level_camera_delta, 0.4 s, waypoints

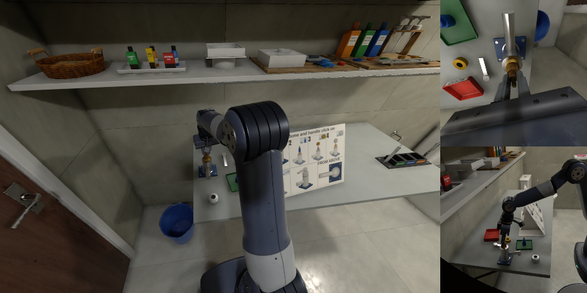R -68 521 571, -9 97 23, -93 0 -36, 16. Base. Head -12 40. Camera 667, 0 65 76, 100 0 0

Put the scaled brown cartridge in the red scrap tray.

R516471516500502500484 B500500500 E499500
